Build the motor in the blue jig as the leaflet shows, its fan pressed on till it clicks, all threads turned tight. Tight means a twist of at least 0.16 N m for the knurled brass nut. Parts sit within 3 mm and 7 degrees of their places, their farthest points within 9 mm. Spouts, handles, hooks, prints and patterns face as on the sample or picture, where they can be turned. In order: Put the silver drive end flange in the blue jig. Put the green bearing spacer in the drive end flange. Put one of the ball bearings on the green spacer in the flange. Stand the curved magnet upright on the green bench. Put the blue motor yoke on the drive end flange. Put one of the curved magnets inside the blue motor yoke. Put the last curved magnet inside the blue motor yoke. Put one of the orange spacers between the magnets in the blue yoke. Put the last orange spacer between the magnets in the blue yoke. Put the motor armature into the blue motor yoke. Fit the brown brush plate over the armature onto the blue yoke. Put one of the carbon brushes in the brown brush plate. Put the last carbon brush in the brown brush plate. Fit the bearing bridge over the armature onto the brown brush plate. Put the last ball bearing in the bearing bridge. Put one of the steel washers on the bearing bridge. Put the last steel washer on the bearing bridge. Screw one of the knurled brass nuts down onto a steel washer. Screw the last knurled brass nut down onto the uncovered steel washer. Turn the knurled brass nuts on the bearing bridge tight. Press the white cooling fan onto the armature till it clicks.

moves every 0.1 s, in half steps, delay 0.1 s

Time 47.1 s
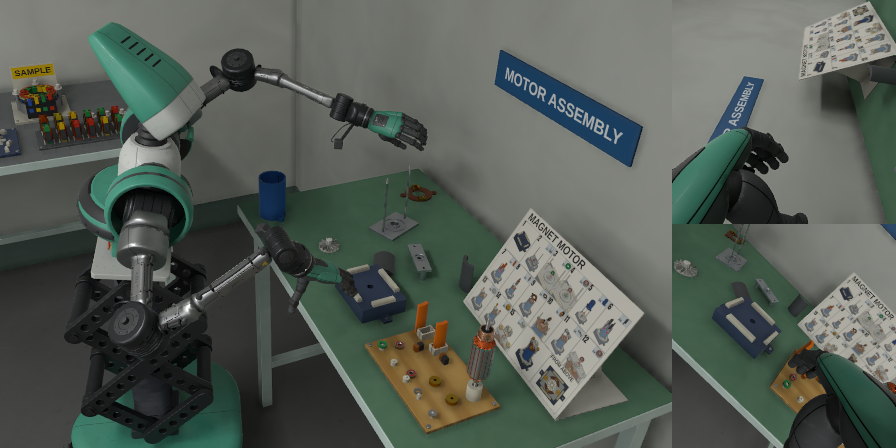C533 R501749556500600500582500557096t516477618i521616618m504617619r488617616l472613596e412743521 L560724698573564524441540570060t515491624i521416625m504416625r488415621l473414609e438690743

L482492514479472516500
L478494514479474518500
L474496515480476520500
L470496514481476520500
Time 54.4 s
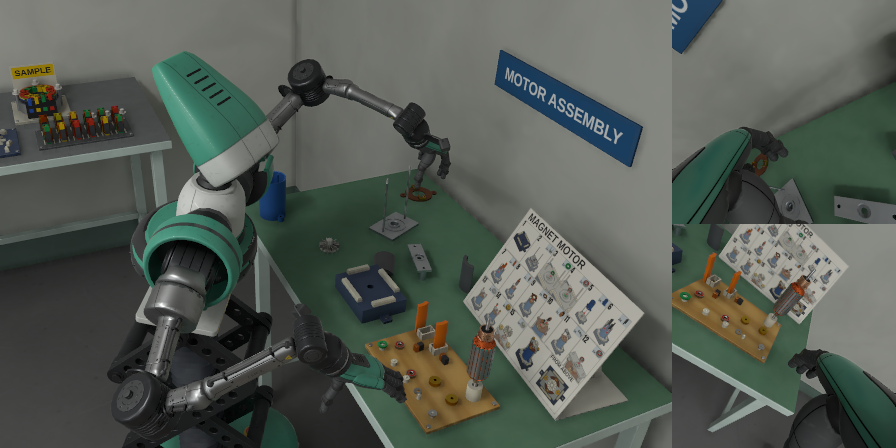C533 R521749484500600500594500535096t516477618i521616618m504617619r488617616l472613596e427742472 L569726656494600506428500430074t515496624i523410626m506405625r490460566l478461560e490678694

L485522540500462502500t500488500i500512500m500512500
L487520539500462502500t500496500i500505500m500512500
L487520539500460500500t500498500i500505500m500505500
L485522540500460500500t500498500m500505500
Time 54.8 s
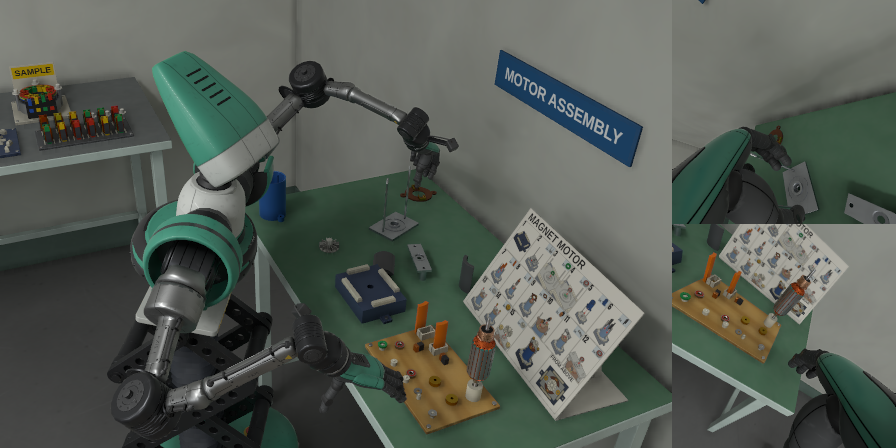C533 R521749484500600500594500535096t516477618i521616618m504617619r488617616l472613596e427743472 L566731664492600504451499413046t515483624i523423626m506421625r490460566l478461560e490680694

L485522540500462502500t500497500i500503500m500501500r500500499l501500499
L485520540500462502500t500501500m500501500e502502500
L487520537502462500500t500497500i500502500m500502500
L487520537502462500500t500499500i501500500m500501500
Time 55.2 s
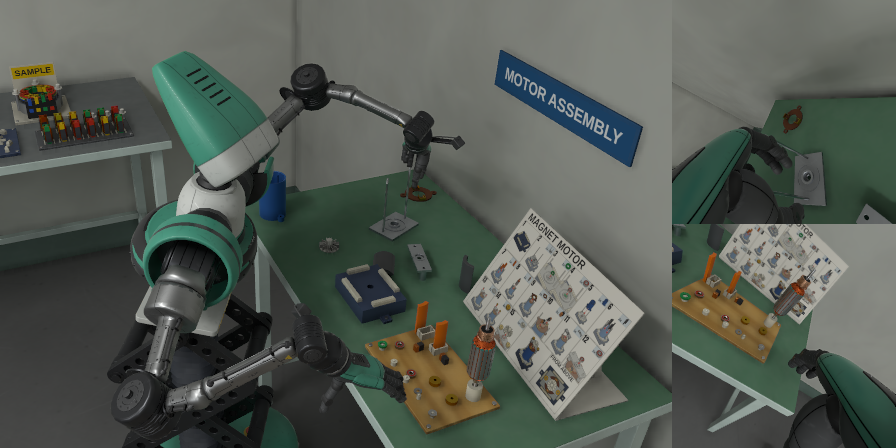C533 R521749484500600500594500535096t516477618i521616618m504617619r488617616l472613596e427743472 L563736673491600501478499402041t515481624i523426626m506424625r490460566l479461559e491682695

L485522540500460502500i500499500
L485522540500460502500t500501500i500499500
L485520540500462502500
L485520540500462500500
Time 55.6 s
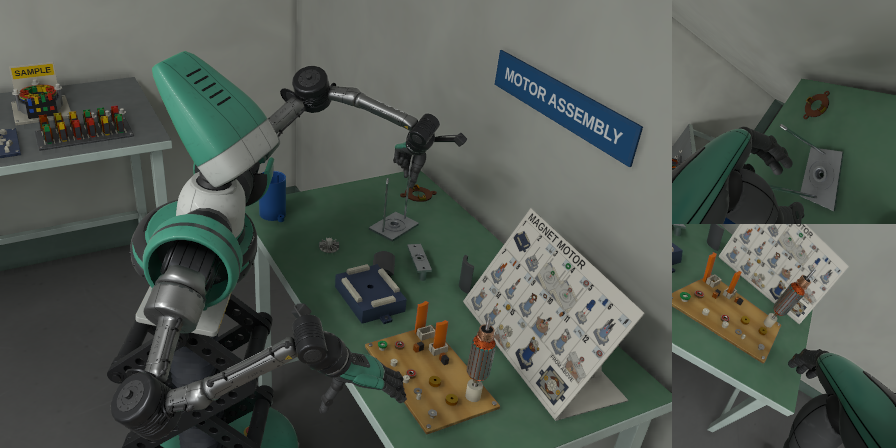C533 R521749484500600500594500535096t516477618i521616618m504617619r488617616l472613596e427743472 L560740681490600499508500400040t515480624i524425626m506425625r490460566l479461559e492684696

L485522538500462500500
L485520538500462500500
L485520540500462500500
L485522540500462502500
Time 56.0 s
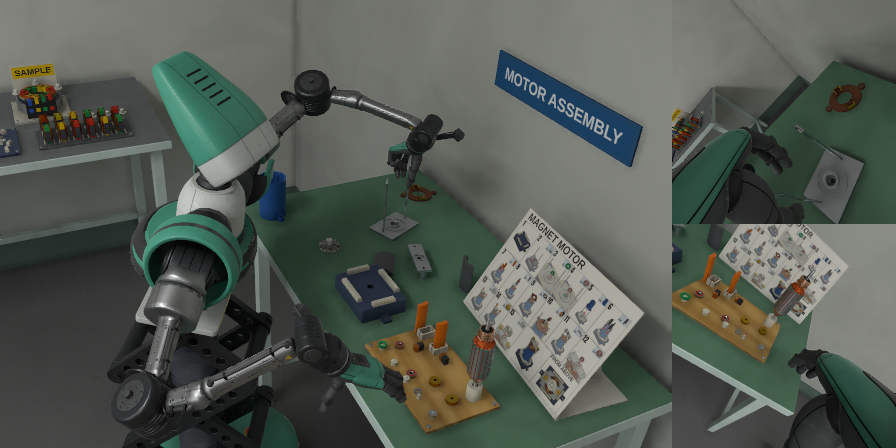C533 R521749484500600500594500535096t516477618i521616618m504617619r488617616l472613596e427743472 L557745689491600496536500407041t515481624i524426626m506425625r490460566l479461559e492687698

L485522538500462502500
L489524529500472500500
L495524515500484500500
L497516507
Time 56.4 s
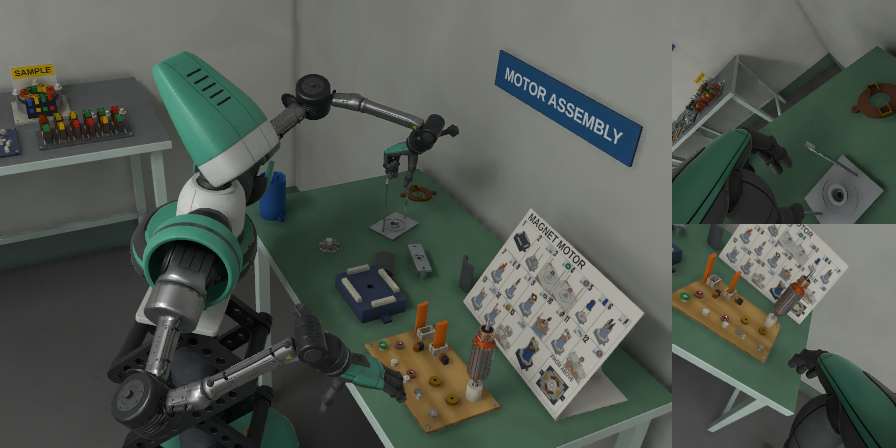C533 R521749484500600500594500535096t516477618i521616618m504617619r488617616l472613596e427743472 L554750697492599494559500419041t515481624i524426626m506425625r490460566l479461559e492691700

L500506502500498500500
L500500500
hold
hold
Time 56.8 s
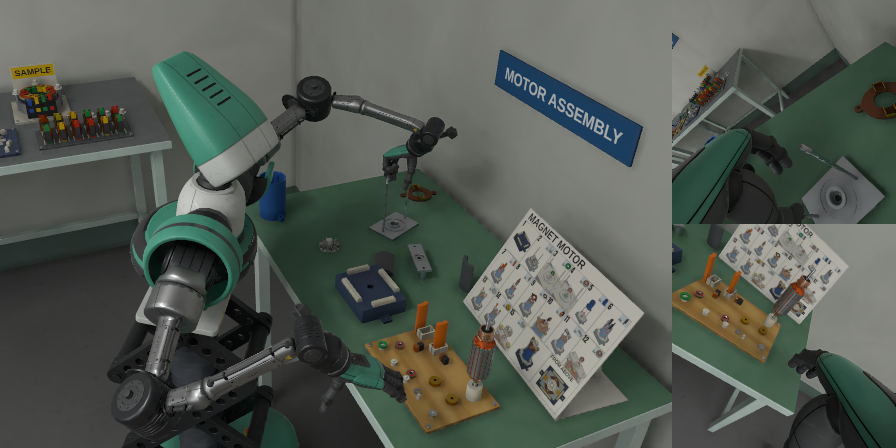C533 R521749484500600500594500535096t516477618i521616618m504617619r488617616l472613596e427743472 L554752698492599494561500421041t515481624i524426626m506425625r490460566l479461559e492692700

L500510500
L500524500e506502497
L500542500
L500556500
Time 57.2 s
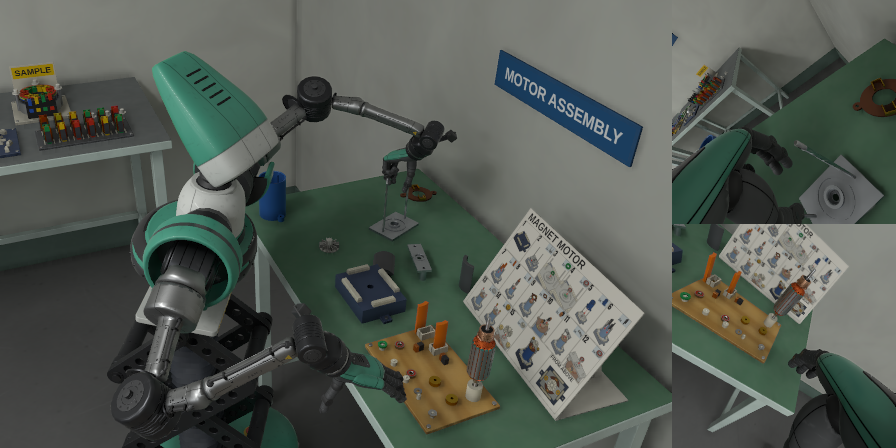C533 R521749484500600500594500535096t516477618i521616618m504617619r488617616l472613596e427743472 L554756698492599494561500421041t515481624i524426626m506425625r490460566l479461559e493692700

L500566500
L500568500e509532504
L500568500e511536504
L500566500
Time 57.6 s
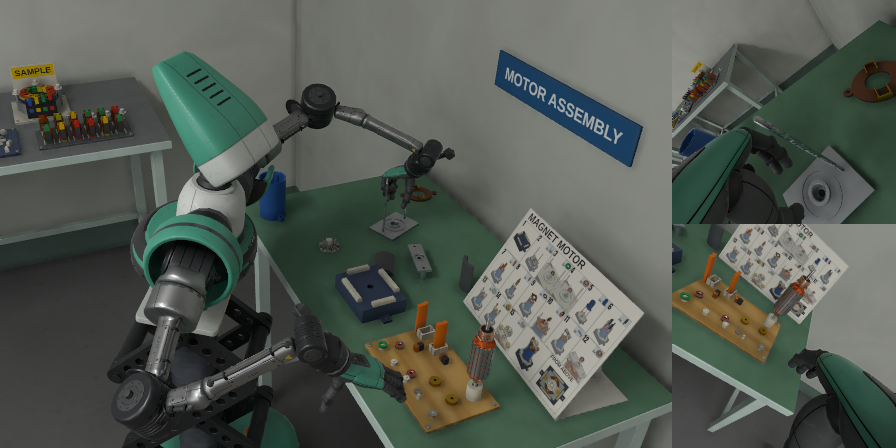C533 R521749484500600500594500535096t516477618i521616618m504617619r488617616l472613596e427743472 L554770698491599494561500421041t515481624i524426626m506425625r490460566l479461559e495697700

L502556500
L502546500
L500534500e504522501
L498526500e501520504
